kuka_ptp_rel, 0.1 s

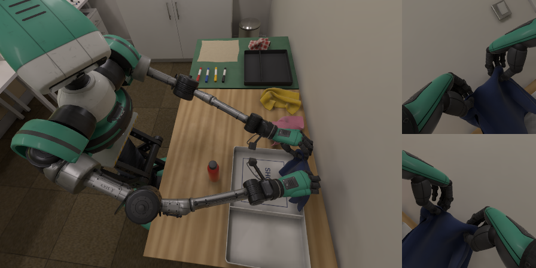R joints 70 17 -65 44 58 -6 5, 798 -80 167, 59 27 -76, 71 27 65, 4, tips 17 42 122, 21 60 125, 4 62 125, -13 57 122, -27 59 109. L joints 64 7 -51 45 -4 -14 56, 792 20 164, 61 -25 -75, -74 14 -66, 0, tips 17 -44 121, 21 -60 124, 4 -59 124, -12 -65 121, -28 -58 109. Torso joints 251. Base. Camera 558 -395 876, -20 54 -82, 97 20 -10

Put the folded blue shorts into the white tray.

R: PTP_REL {A1 -1.54, A2 0.25, A3 2.58, A4 1.64, A5 -2.83, A6 -1.02, A7 0.54}
R: GRIP(0.0)
L: PTP_REL {A1 -1.63, A2 0.33, A3 1.56, A4 1.98, A5 -1.95, A6 -0.22, A7 0.46}
L: GRIP(0.0)
